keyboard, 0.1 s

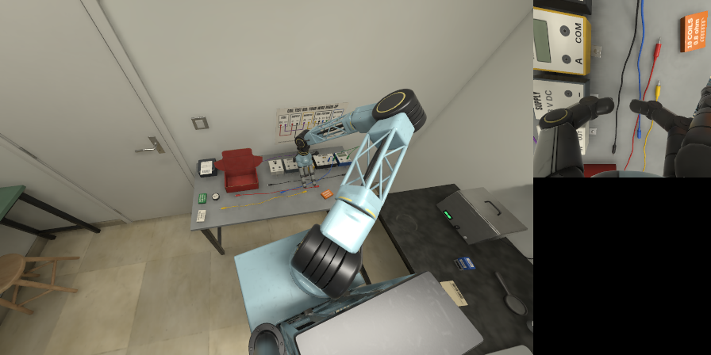R 237 935 738, 10 99 -5, 24 -8 -97, 23, tips 0 -24 158, 30 125 157, 0 22 160, -30 122 159. Camera 1026, 0 80 60, 100 0 0

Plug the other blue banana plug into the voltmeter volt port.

> a13 f1 s11 k1 q1 j4
